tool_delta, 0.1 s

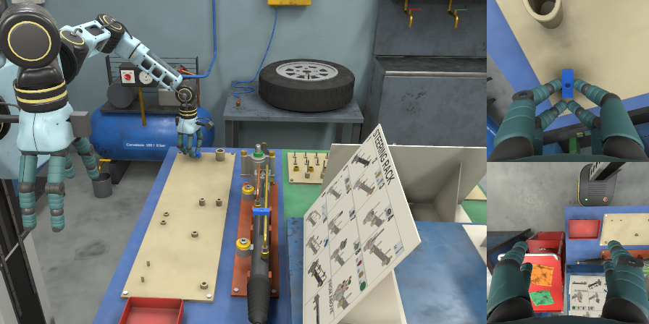R -252 346 549, 0 100 0, 6 0 100, 112, tips 19 -66 131, 19 66 131, -19 66 131, -19 -66 131. L -186 734 1444, 0 100 0, -39 0 -92, 12, tips 19 14 131, 19 -14 131, -19 -8 130, -19 6 130. Base. Camera 757, 0 47 88, 100 0 0

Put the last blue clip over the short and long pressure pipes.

R500500500 L511507460499501499488t500488494i500518491m500515492r500485492
